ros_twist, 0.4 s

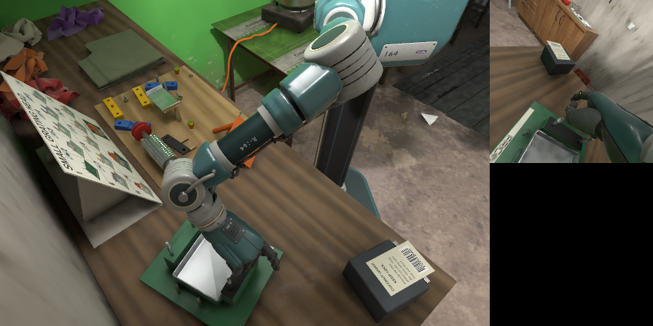R 544 -427 908, -1 -1 -100, 58 82 -1, 0, tips 33 80 95, 29 111 120, 5 40 66, -10 37 61, -22 36 59. Base. Camera 838 -437 1556, -64 4 -77, 8 100 -2

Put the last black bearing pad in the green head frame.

twist: {linear: {x: -0.072, y: -0.028, z: 0.050}, angular: {x: -0.01, y: 0.03, z: 0.44}}
gripper: {position: 0.000}
thumb: {thumb_x: 0.001, thumb_y: -0.002, thumb_z: -0.004}
index: {index_x: 0.000, index_y: 0.000, index_z: 0.000}
middle: {middle_x: 0.000, middle_y: 0.000, middle_z: -0.003}
ring: {ring_x: 0.000, ring_y: 0.002, ring_z: -0.004}
little: {little_x: 0.003, little_y: -0.001, little_z: -0.002}
cmd_vel: {linear: {x: 0.000, y: 0.000}, angular: {z: 0.000}}
